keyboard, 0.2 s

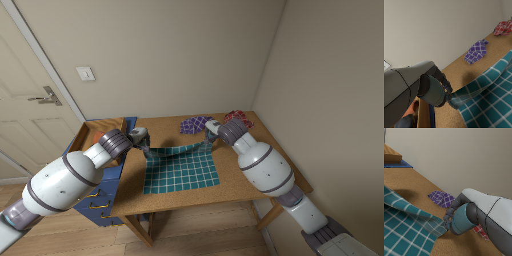R 95 560 546, -5 98 20, -22 -21 95, 0, tips 22 53 151, 30 69 154, 6 65 152. L -240 562 496, 0 98 21, -1 21 -98, 0, tips 22 -54 151, 30 -70 155, 6 -65 152. Base. Head -6 41. Camera 1507, 0 66 75, 100 0 0

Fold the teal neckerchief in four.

R> d3 f6 s16 i2 L> d3 f6 s17 i2
